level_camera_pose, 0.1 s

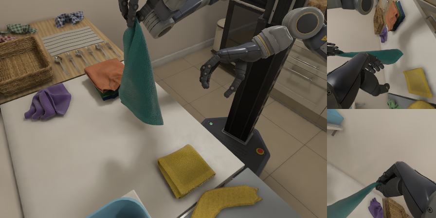R -72 198 476, -46 87 -15, -72 -47 -51, 0, tips 17 39 125, 22 51 126, 4 45 125, -13 47 121, -28 49 110. L 145 372 446, -37 79 -49, 84 6 -54, 45, tips 15 -17 124, 21 -77 126, 4 -77 125, -13 -78 122, -27 -80 109. Base. Camera 1415, 0 71 70, 100 0 0
R482550369454587485428453449000t500500500i500500500m500500500r500500500l500500500 L536593362463579451584506446045t500500500i500500500m500500500r500500500l500500500 B500500500

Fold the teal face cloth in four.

R482549369t505544472i496471485m501488492l500501500 L536593362463579451584506445045r500500501
